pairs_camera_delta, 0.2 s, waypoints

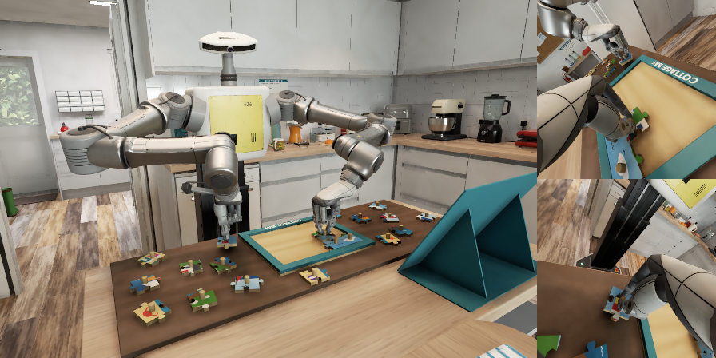R -116 152 884, 3 97 24, 2 -24 97, 1, tips 16 37 135, 17 61 136, 7 48 73, -11 44 64. L 159 143 911, -5 98 21, 94 -3 35, 1, tips 16 -37 134, 17 -60 136, 7 -48 73, -11 -45 65. Base. Camera 412, -3 -97 -24

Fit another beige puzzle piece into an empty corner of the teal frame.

R: position x=+0 y=-10 z=-2 rotation rx=+0.4 ry=+0.5 rz=+0.2 grip=-1 thumb thumb_x=+1 thumb_y=+7 thumb_z=-2 index index_x=+1 index_y=-6 index_z=-2 middle middle_x=+0 middle_y=+0 middle_z=+0 ring ring_x=+0 ring_y=+0 ring_z=+0 | L: position x=+0 y=+4 z=+1 rotation rx=+0.1 ry=+0.6 rz=-0.4 grip=-1 thumb thumb_x=+0 thumb_y=+1 thumb_z=+0 index index_x=+0 index_y=+1 index_z=+0 middle middle_x=+0 middle_y=+0 middle_z=+1 ring ring_x=+0 ring_y=+0 ring_z=+1 | base forward=+0 left=+0 turn_left=+0.0
